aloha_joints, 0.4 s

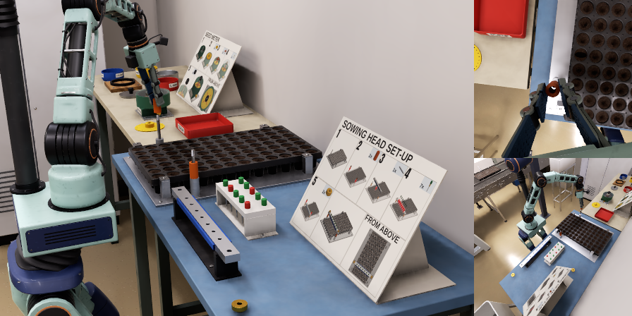R joints -64 28 -4 81 -9 60 43, 357 498 1076, 24 9 -97, 36 -93 1, 23. Torso joints 349. Base. Camera -147 -1669 1656, 31 89 -34, 94 -35 -4
[-1.123, 0.481, -0.075, 1.420, -0.157, 1.046, 0.754, 0.17, 0.349, 0.000, 0.000, 0.000]

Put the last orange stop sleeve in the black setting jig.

[-1.144, 0.492, -0.105, 1.447, -0.141, 1.005, 0.748, 0.00, 0.349, 0.000, 0.000, 0.000]
